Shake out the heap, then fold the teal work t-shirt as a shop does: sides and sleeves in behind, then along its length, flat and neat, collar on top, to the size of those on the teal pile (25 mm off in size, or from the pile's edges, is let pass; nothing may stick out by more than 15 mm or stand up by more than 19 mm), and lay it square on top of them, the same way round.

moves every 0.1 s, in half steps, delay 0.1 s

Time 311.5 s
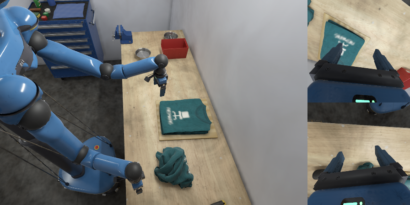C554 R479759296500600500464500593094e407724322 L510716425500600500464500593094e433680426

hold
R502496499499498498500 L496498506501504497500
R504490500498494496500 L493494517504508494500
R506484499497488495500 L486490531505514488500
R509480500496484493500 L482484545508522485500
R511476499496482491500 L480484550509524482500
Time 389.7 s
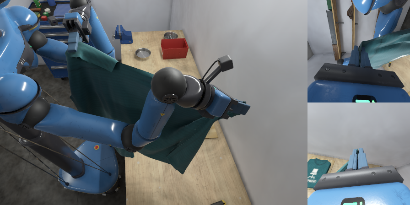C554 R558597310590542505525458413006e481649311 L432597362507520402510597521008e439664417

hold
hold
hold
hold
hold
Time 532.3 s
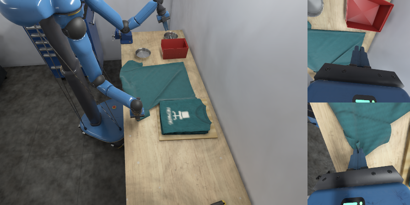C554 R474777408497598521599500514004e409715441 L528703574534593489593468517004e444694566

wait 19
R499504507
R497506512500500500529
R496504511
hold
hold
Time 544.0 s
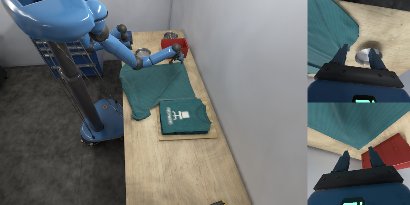C554 R559759545524587543413500549058e472719490 L451756565521598504492498600064e368734552

R512508512502492499500 L498508481497494504500
hold
hold
hold
R504504507500504500497 L499506503499502503500
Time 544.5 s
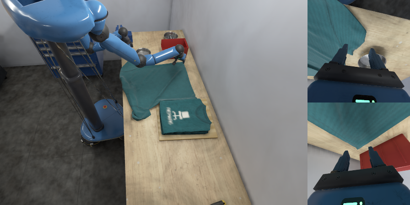C554 R563762548521587545409500542058e476715492 L451759560517598502487500599064e368734551

R509510518500510500500 L497516504500502504496
R513516527498516501500 L498524505499500507500
R515520531498520501500 L496530506500500509493
R514522529500524500500 L495534507500500509500
R512526525500524500500 L494536505498500510493
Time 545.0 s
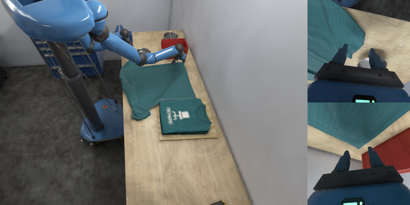C554 R565765553526587542415500552055e477713495 L450764561512599501488500599062e369734552

R511528519498522501500 L496536502498500510500
R510528515498520501497 L498536501500500509500
R507532510498520501500 L496538502500500509500
R505532506498518501500 L496538502499500507500
R504528505498514501500 L498532501500500504500
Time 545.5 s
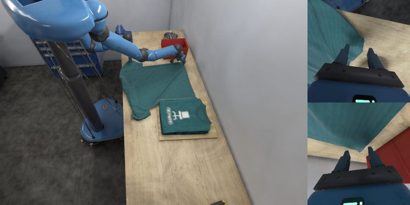C554 R568773558533588535428500569055e479709501 L449774562503600501488500599055e370733552

R503520501498510501500 L497522499499500503500
R500510500 L499510498
hold
hold
hold
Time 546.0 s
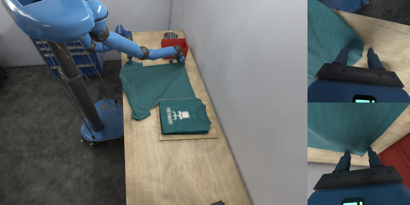C554 R569778559535588531433500574052e481706503 L449779562500600500488500599055e370733552

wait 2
R500500500 L500502500
hold
R502500499
R503502501 L500502500
R501502502500500500490 L500502500501500502481
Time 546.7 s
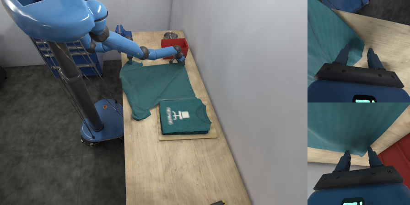C554 R569778559535588531433500574052e481706503 L449780562500600500488500599055e370733552

R500500500500500500490
R500500500500500500490
R500500500500500500490
R501500502500500500493
R501502502 L498502501
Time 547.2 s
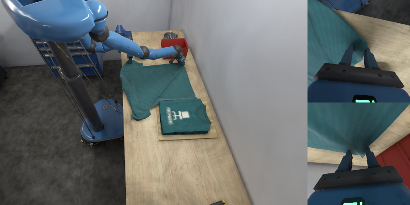C554 R569779559535589531433500574042e482705503 L449780562500600500488500599036e371733552

hold
L500504500
R500502500500500500490 L500504500500500500490
R500502500500500500490 L500502500500500500490
R500502500500500500493 L500504500500500500490
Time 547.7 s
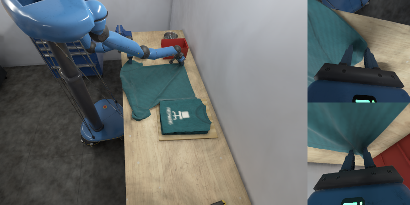C554 R569779559535588531433500574025e482705504 L449780562500600500488500599036e371733552

L500504500500500500490
R501504502
L498502501500500500497
R500504500500500500497 L499504503
hold
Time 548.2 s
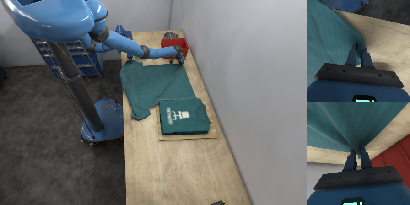C554 R570779559535588531433500574018e482705504 L449780562500600500488500599018e370733552

R500504500500500500492 L500504500501500502491
R500504500501500502492 L500504500501500502491
R498504501501500502495 L499504503500500500495
L499504503500500500495
R500504500
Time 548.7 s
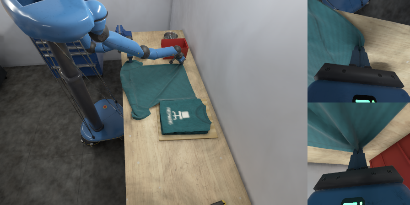C554 R570779559535588532433500574003e482705503 L449780562500600500488500599005e371733552

hold
hold
hold
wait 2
R499502503500496500500 L500496500502500499500
R499498503501490497500 L499486503501500497500
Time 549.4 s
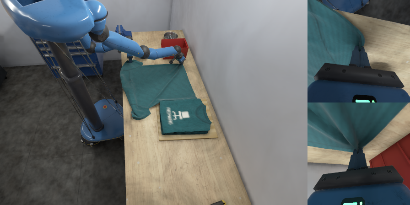C554 R570779559535588532433500574003e482705504 L449780562500600500488500599005e370733552

R499492503503484496500 L500474504502500495500
R499488503503480496500 L500464504501500493500
R499484503503478496500 L499460507501500493500
R500482504504478498500 L498460510501500493500
R498482505504480498500 L499462512502500490500
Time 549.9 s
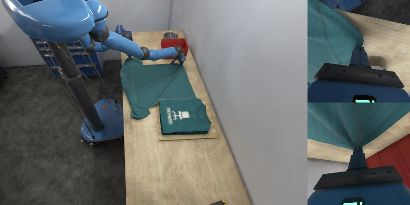C554 R569776560531587539421500562003e482706502 L449772563506600501488500599005e369734552

R499484507504480498500 L500464513502500486500
R498484510504480498500 L497464517502500486500
R497482512504480498500 L496464520502500486500
R496484515504480498500 L498464523503500483500
R497484517504480498500 L498464528503500483500
